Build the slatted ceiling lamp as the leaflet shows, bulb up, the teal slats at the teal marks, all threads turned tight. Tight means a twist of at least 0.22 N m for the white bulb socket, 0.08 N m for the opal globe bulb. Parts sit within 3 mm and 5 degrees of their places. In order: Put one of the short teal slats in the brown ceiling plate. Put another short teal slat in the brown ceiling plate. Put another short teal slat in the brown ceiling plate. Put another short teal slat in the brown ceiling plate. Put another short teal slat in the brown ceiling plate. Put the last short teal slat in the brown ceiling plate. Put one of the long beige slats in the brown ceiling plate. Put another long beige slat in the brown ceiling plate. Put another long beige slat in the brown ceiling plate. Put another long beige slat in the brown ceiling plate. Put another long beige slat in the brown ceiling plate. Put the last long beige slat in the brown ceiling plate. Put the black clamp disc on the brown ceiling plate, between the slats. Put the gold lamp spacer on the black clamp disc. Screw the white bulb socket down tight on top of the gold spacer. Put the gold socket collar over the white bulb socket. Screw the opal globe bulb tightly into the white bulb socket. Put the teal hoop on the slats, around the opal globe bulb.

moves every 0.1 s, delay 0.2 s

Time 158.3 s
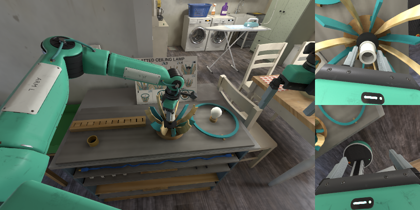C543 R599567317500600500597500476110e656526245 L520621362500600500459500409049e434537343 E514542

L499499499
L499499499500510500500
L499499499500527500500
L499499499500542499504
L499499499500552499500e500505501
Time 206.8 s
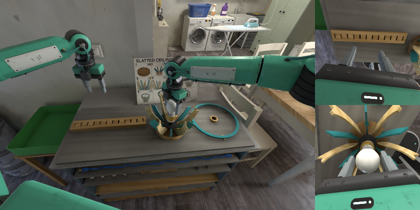C543 R522608360500600500565500424068e597535308 L433588370500600500600500496058e367542306 E514542

R500498499500451500500
R500499499500459500500
R501500499500475500500
hold
hold
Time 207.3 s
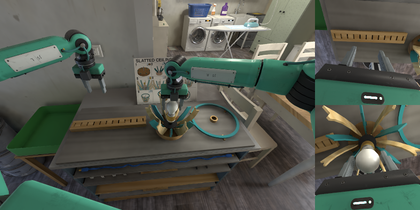C543 R522608361500600500600500505068e598538308 L433588370500600500600500496058e367542306 E514542

R500498498
hold
hold
R501499499500500500482
hold
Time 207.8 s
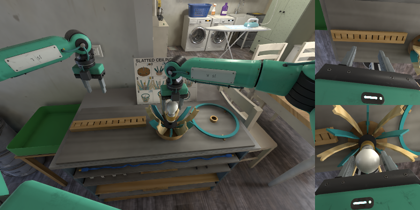C543 R522608361500600500599500513068e598539308 L433588370500600500600500496058e367542306 E514542

hold
hold
R501499499500509500500
R501500499500525500500
R501500498501540500500e497494500
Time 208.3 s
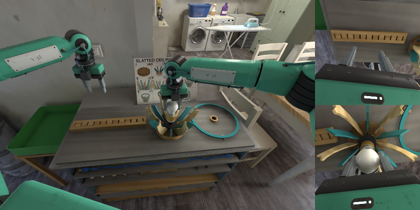C543 R522608361500600500599500512055e598539308 L433588370500600500600500496058e367542306 E514542

R501500499501549500500
R501500499500553500500
R501500499500555501500e496494500
R501500499500555500500
R501500499500555500500
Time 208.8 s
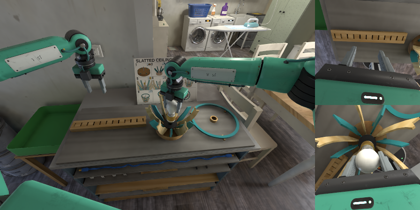C543 R522608361500600500577500437055e597536308 L433588370500600500600500496058e367542306 E514542

R501500499500555500500e495491499
R501499499500555500500
R501499499500555500500
R501499499500555500500
R501499499500555500500
